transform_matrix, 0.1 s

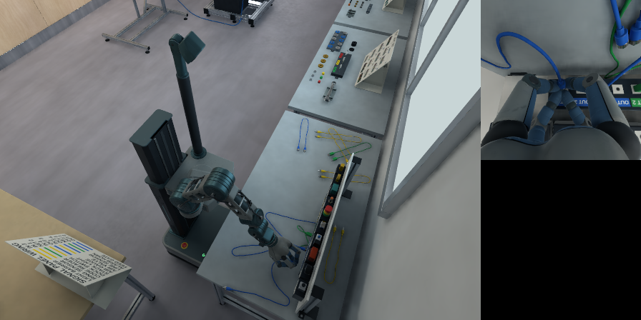R 625 -162 73, 72 -5 -69, 52 69 51, 5, tips 0 -14 154, 20 0 157, 0 9 151, -7 0 151. Base. Camera 589 -611 1385, -27 53 -81, 90 44 -1
matrix: -0.449 0.523 0.725 0.625 0.726 0.686 -0.045 -0.162 -0.521 0.506 -0.687 0.073; gripper: 0.005; thumb: 0.000 -0.014 0.154; index: 0.020 0.000 0.157; middle: 0.000 0.009 0.151; ring: -0.007 0.000 0.151
base: 0.000 0.000 0.000

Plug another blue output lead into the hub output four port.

matrix: -0.438 0.487 0.756 0.580 0.716 0.697 -0.034 -0.169 -0.544 0.526 -0.654 0.076; gripper: 0.000; thumb: 0.000 0.011 0.137; index: -0.024 0.000 0.123; middle: 0.000 -0.020 0.128; ring: 0.022 0.000 0.126
